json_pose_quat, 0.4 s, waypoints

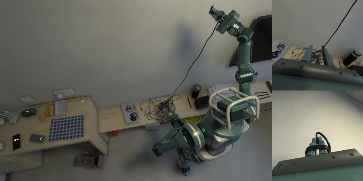R 460 -23 1371, 81 48 33, -20 -31 93, 9. L 419 152 359, 95 -17 -25, -17 -99 1, 34. Base. Camera -152 631 1998, 48 -15 -86, -40 -91 -7
{"right": {"position": [0.460, -0.023, 1.371], "rotation": [0.347, 0.328, 0.476, 0.739], "gripper": 0.009}, "left": {"position": [0.419, 0.152, 0.359], "rotation": [0.056, 0.787, -0.065, 0.611], "gripper": 0.034}, "base": [0.000, 0.000, 0.000]}

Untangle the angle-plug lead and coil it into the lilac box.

{"right": {"position": [0.462, -0.024, 1.378], "rotation": [0.347, 0.329, 0.477, 0.738], "gripper": 0.000}, "left": {"position": [0.419, 0.152, 0.367]}}
